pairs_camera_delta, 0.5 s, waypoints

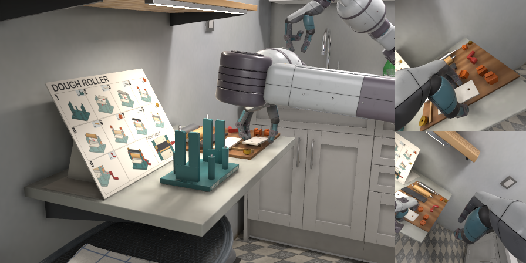R 368 -308 1547, 0 97 23, -90 -10 43, 9, tips 21 37 153, 23 79 155, 9 55 93. L 211 16 1440, 0 97 23, 90 10 -43, 60, tips 21 -18 153, 30 -98 155, 6 -98 154. Base. Camera 1249, 0 -97 -23

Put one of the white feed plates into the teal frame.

R: position x=+0 y=+0 z=+0 grip=-1 thumb thumb_x=+0 thumb_y=+0 thumb_z=+0 index index_x=+0 index_y=+0 index_z=+0 middle middle_x=+0 middle_y=+0 middle_z=-1 | L: position x=-2 y=+0 z=+1 grip=-14 thumb thumb_x=+0 thumb_y=-7 thumb_z=+0 index index_x=+0 index_y=+9 index_z=+0 middle middle_x=+0 middle_y=+8 middle_z=+0 | base forward=+0 left=+0 turn_left=+0.0
